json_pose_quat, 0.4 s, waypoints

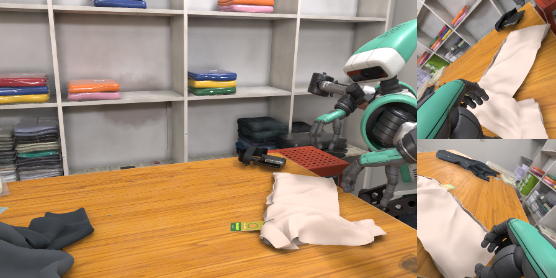R 300 164 126, -1 28 -96, 81 57 16, 28, tips 15 25 124, 21 69 125, 4 68 125, -12 69 122, -28 71 109. L 155 526 123, 15 5 -99, -92 37 -12, 67, tips 15 -6 124, 21 -88 125, 4 -88 126, -13 -88 122, -27 -91 109. Camera 172 1434 484, 39 -88 -27, -91 -41 1
{"right": {"position": [0.300, 0.164, 0.126], "rotation": [0.069, -0.448, -0.882, -0.126], "gripper": 0.028, "thumb": [0.015, 0.025, 0.124], "index": [0.021, 0.069, 0.125], "middle": [0.004, 0.068, 0.125], "ring": [-0.012, 0.069, 0.122], "little": [-0.028, 0.071, 0.109]}, "left": {"position": [0.155, 0.526, 0.123], "rotation": [0.078, -0.563, 0.823, -0.022], "gripper": 0.067, "thumb": [0.015, -0.006, 0.124], "index": [0.021, -0.088, 0.125], "middle": [0.004, -0.088, 0.126], "ring": [-0.013, -0.088, 0.122], "little": [-0.027, -0.091, 0.109]}}

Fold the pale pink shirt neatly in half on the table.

{"right": {"rotation": [0.068, -0.449, -0.882, -0.126], "thumb": [0.015, 0.025, 0.125]}, "left": {"position": [0.196, 0.543, 0.115], "rotation": [0.059, -0.678, 0.733, -0.007], "gripper": 0.096, "thumb": [0.015, 0.012, 0.124], "index": [0.021, -0.104, 0.125], "middle": [0.004, -0.107, 0.126], "ring": [-0.013, -0.106, 0.121], "little": [-0.028, -0.103, 0.103]}}
